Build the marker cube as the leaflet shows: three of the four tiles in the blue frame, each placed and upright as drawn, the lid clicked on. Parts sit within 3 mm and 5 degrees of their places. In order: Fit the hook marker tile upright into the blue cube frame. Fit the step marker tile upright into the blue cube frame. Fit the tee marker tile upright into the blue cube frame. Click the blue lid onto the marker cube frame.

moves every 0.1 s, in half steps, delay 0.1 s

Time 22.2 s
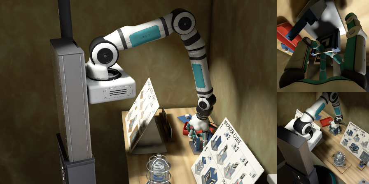C522 R567731660487594532401491489003t500492632i589471645m506508633r494508633l411471645e541576633

R498498499
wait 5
Rt500512489m497491494r505491493
Rt500502498m499498499r501498499
Rt500499500m500501500r500501500
Rr500501500
Rt500499500m500501500r500501500
Rt500499500m501501500r499501500
Rt500495499m502503499r498503499
Rt500492499i511497494m502504499r498504499l489497494
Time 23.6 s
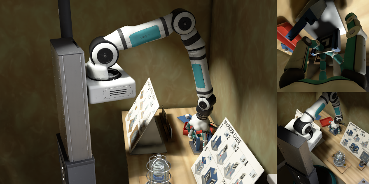C522 R567731660487594532401491489006t500491633i589471645m507509633r493510634l411471645e541576634

Rt500494500i515495491r498503499l487496492
Rt500498501i518494488l487496492
R498494499t500498501i512496491m502502500r498502500l488496491
R498482499t500495500i510497492m503504500r497504500l491497493
R499466502l492497494
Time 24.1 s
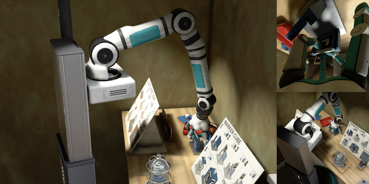C522 R567731660487594532401491489016t500484633i604466636m509513633r490513633l398467638e541576634

R500446509504502497500t500497500l495498496
R499434526510504493500l497499497
R497430549514508489500i501500499
R494430565518510484500l497499497
R491434571519512483500l496499496
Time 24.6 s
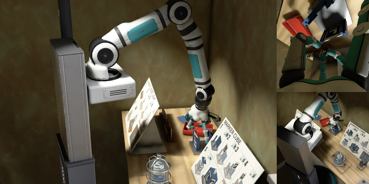C522 R567717666493592538400496492026t500479633i612464630m512517633r488517633l390465632e536564635

R489440570518514480500l496499496
R485450564515514478500l497499497
R484458559512512479500l498499498
R481466555507512481500
R476478551500510480500l497499497
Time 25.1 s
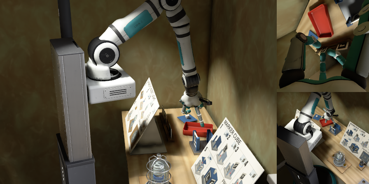C522 R565702685515585550401515504026t500479633i612464629m512517633r488517633l389464631e526552643

R473486547496508480500
R469500552491506482500
R462520566484502488500
R455540578478498496500
R455550581475494506500
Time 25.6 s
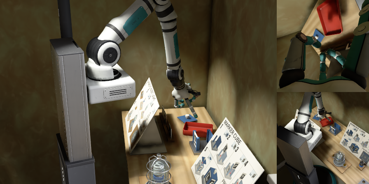C522 R558701700531585543405530508026t500479633i612464629m512517633r488517633l389464631e516549658

R460552576474492512500
R462552571473492516500
R463548564472492518500
R465540556470494517500
R468530545470496517500
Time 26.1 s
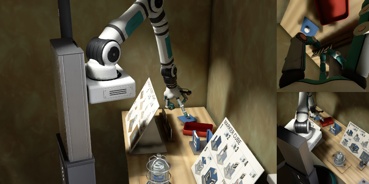C522 R547716720519596521402520494026t500479633i612464629m512517633r488517633l389464631e509561677

R470522535469498514500
R472514527467500513500
R475506521468502512500
R478498514471504511500
R479494508473504510500
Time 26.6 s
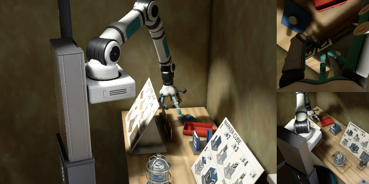C522 R539722729505600492401505490026t500479633i612464629m512517633r488517633l389464631e505574687

R480492504476502509500
R481492502479502508500
R484494501483502508500
R485498499486502507500
R489504499489502506500
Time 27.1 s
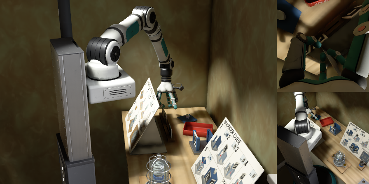C522 R534720731497596471400495492026t500479633i612464629m512517633r488517633l389464631e502582692

R492514498492502503500
R495516497
hold
R499500497500500500500
hold
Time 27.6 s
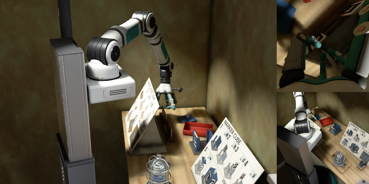C522 R532723731494594465401492494026t500479633i612464629m512517633r488517633l389464631e502587694

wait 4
R500496496
hold
hold
hold
R499510497
